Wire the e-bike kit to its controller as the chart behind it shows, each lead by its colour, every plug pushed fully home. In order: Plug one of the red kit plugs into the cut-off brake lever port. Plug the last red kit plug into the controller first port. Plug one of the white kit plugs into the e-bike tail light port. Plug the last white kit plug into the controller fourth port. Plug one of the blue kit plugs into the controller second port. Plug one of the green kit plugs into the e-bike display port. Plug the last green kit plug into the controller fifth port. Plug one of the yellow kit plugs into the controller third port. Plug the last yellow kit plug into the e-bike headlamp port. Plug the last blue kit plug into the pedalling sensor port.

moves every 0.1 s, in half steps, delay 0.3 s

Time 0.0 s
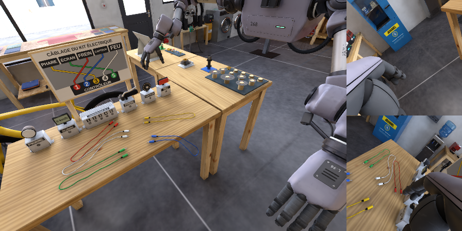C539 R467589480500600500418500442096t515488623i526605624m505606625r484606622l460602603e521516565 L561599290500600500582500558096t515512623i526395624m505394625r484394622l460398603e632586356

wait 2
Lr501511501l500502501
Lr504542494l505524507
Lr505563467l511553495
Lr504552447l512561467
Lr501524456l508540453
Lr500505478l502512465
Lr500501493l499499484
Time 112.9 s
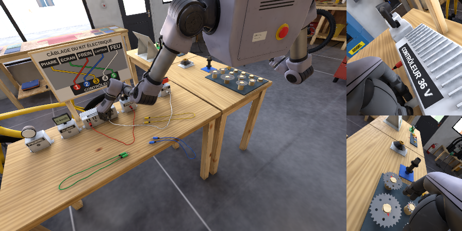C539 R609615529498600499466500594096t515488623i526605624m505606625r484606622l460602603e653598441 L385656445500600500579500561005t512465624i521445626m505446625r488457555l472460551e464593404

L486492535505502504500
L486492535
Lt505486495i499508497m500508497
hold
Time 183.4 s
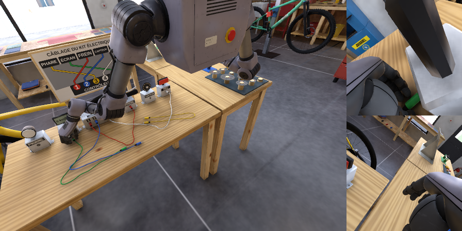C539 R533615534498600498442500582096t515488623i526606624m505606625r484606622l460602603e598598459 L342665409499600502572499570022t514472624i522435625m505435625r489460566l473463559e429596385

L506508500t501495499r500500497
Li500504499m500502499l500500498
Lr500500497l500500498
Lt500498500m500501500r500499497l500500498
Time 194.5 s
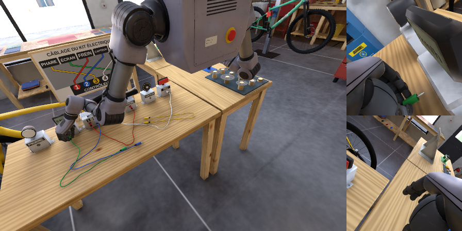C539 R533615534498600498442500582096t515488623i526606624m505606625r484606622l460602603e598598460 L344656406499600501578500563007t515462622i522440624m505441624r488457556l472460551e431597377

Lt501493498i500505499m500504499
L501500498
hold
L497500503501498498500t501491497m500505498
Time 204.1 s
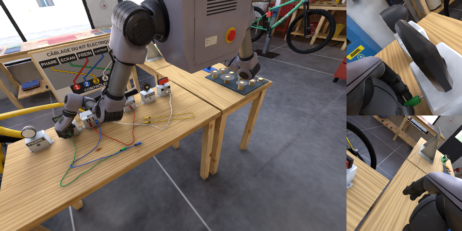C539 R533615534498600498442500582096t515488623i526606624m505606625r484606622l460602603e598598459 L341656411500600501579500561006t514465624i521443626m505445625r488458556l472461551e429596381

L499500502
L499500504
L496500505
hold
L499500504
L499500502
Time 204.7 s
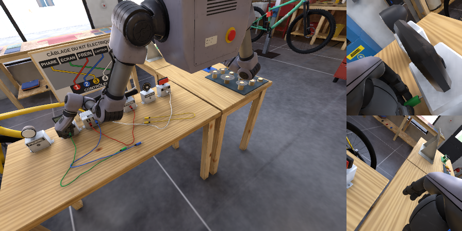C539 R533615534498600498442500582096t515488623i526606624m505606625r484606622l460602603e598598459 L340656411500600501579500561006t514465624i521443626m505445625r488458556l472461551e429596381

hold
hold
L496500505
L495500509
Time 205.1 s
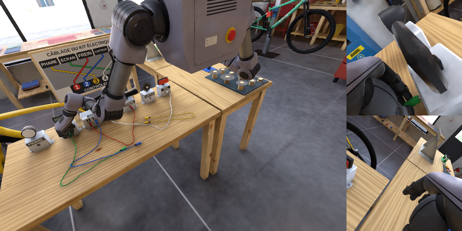C539 R533615534498600498442500582096t515488623i526606624m505606625r484606622l460602603e598598459 L340656411500600501579500561006t514465624i521443626m505444625r488458556l472461551e428595382

L494498510
L494498510
hold
L496496509
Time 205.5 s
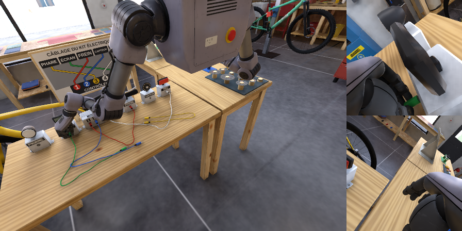C539 R533615534498600498442500582096t515488623i526606624m505606625r484606622l460602603e598598459 L340656412500600500579500561006t514465624i521443626m505444625r488458556l472461551e428595383

L498498506
hold
Lt503486496i499509497m500506497r500499500l500499500
L495498509t503484495i499510496m500508496
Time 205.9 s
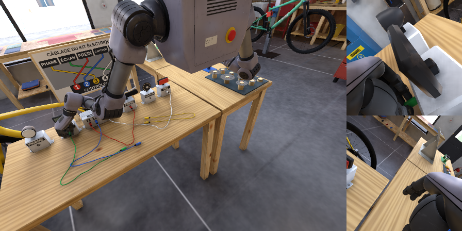C539 R533615534498600498442500582096t515488623i526606624m505606625r484606622l460602603e598598459 L339656413500600500579500561006t514465624i521443626m505444625r488458556l472461551e428595384

L493498512502500501500
L492496514504502501500t504483494
L492496516503502503500
L492496516
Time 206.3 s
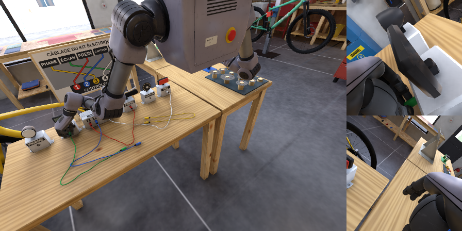C539 R533615534498600498442500582096t515488623i526606624m505606625r484606622l460602603e598598459 L339656413500600500579500561006t514465624i521444626m505444625r488457556l472460551e427595385

hold
hold
L492494516t505480493i499512496m500510495
L490492520t505479492i499512495
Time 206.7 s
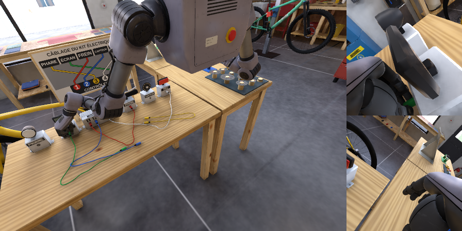C539 R533615533498600498442501582096t515488623i526606624m505606625r484606622l460602603e598598459 L339656413500600500579500561006t513465624i521444626m505444625r488457556l472460551e427595385

L486492525t506479492i499513495
L485494527506502502500
L487494523t504478491i499512495
hold
hold
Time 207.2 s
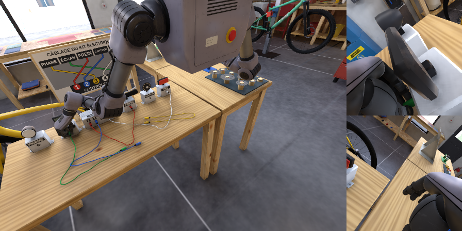C539 R533615533498600498442501582096t515488623i526606624m505606625r484606622l460602603e598598459 L338656414500600500579500561006t513465624i521444626m505444625r488457556l472460551e427594387

hold
L493496512501500503500
L498498506500500500500
L501500498
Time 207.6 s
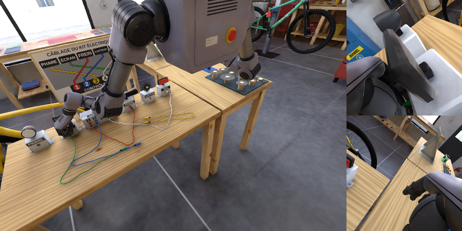C539 R533615533498600498442501582096t515488623i526606624m505606625r484606622l460602603e598598459 L338656414500600501579499561006t512465624i521444625m505444625r488457556l472460551e427594387

L502502494500500500500
L504502495
Lt502482494i499511496m500508496
Lt502484495i499510497m500507497l500500499
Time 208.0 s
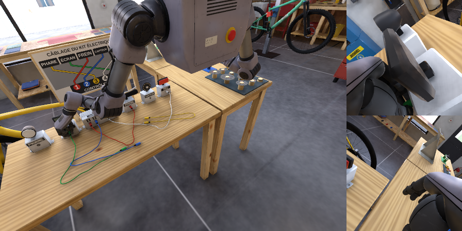C539 R533615534498600498443500582096t515488623i526606624m505606625r484606622l460602603e598598459 L338656414500600500579499561005t513465624i521444626m505444625r488457556l472460551e427594386

Lt502482494i499511496m500508496
L502502494t501485495i499509497m500506497
Lt500495499i500503499m500502499l500500501
Lt500500499i500499500m500499500l500500501
Lt500501500
Li500499500m500499500
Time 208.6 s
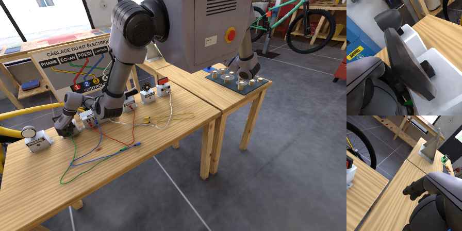C539 R533615534498600498443500582096t515488623i526606624m505606625r484606622l460602603e598598459 L338656414500600501579500561006t514465624i521444626m505444625r488457556l472460550e427595385

Lt500501500i500499500m500498500
Lt500502500i500497500m500497500
Lt500506499i501493499m500493500r500501503l500501502
Lt501506499i501493499m500493500r500502506l500502505
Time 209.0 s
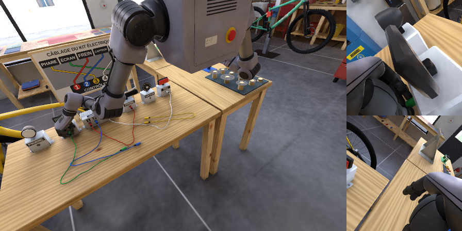C539 R533615534498600498442500582096t515488623i526606624m505606625r484606622l460602603e598598459 L339657413500600500579500561010t514467625i521442626m505443625r488457556l472460551e427595385

Lt501503500r500503507l501502506
Li500498500r500501506l500501505
Lm500499500r500500504l500501503
Lt500499500r500500503l500500502
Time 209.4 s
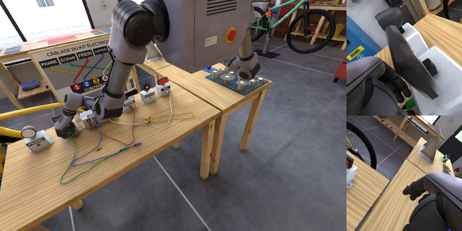C539 R533615534498600498442500582096t515488623i526606624m505606625r484606622l460602603e598598459 L339656413500600500579500561022t514473624i522436625m505436625r488459560l473461555e427595385

hold
L503498499l500500501
L511484494500504500500
L525470486500512500500
L550468476500526500500
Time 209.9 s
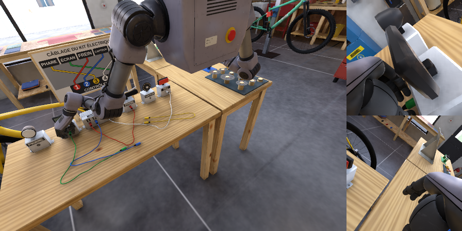C539 R533615534498600498442500582096t515488623i526606624m505606625r484606622l460602603e598598459 L339656413500600500579500561023t515472624i522434625m505435625r489460566l473462559e427595385

L570476474500540500500
L577486474501544498500
L577490478501546498500
L574492479501548498500
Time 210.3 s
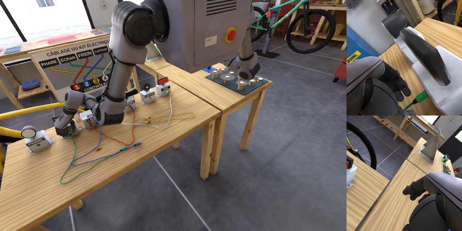C539 R532615534498600498442500582096t515488623i526606624m505606625r484606622l460602603e598598459 L344651410500600500585500553022t515472624i522434625m505435625r489460566l473462559e432597373

L574494479503548499500
L574494479503546499500
L575492478501546498500
L575492478501548498500
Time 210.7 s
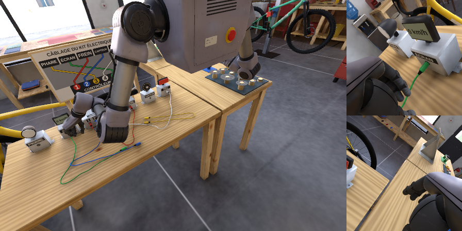C539 R533615534498600498442500582096t515488623i526606624m505606625r484606622l460602603e598598460 L361648405500600500598500520022t515472624i522434625m505435625r489460566l473462559e442596349

L574494479503548497500
L577494478503548497500
L574492479501546498500
L574492479501548498500
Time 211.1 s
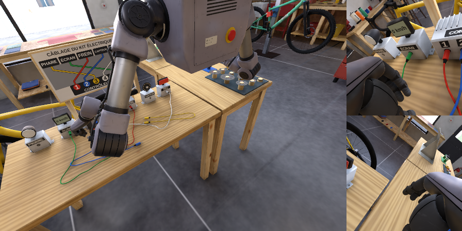C539 R533615534498600498442500582096t515488623i526606624m505606625r484606622l460602603e599598460 L378646400500600500599500485022t515472624i522434625m505435625r489460566l473462559e448585328

L573494479501546498500
L560496483501538496500
L546496488501528496500
L524498494501516498500
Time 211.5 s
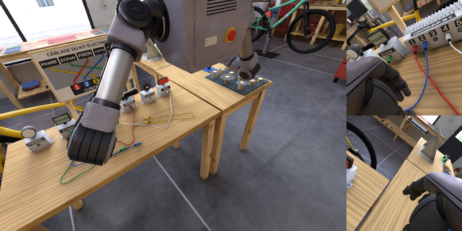C539 R533615534498600498442500582096t515488623i526606624m505606625r484606622l460602603e598598459 L395644396501600500587500451022t515472624i522434625m505435625r489460566l473462559e447568313

hold
hold
hold
hold
